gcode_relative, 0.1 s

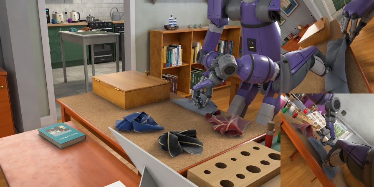R 372 -3 827, 45 1 -89, 82 39 42, 0, tips 13 41 125, 19 52 126, 2 51 125, -13 47 122. L 487 88 816, 0 0 -100, -34 94 0, 0, tips 15 -39 124, 21 -53 125, 4 -54 125, -12 -49 122. Base. Camera 1370 905 1239, -53 -79 -30, -83 56 -1

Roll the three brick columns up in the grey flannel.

T1 G91 G1 X-0.8 Y-0.2 Z-0.9 A0.2 B-0.6 C-0.8 S0.0
T2 G91 G1 X0.0 Y0.0 Z0.0 A0.0 B0.0 C0.0 S0.5
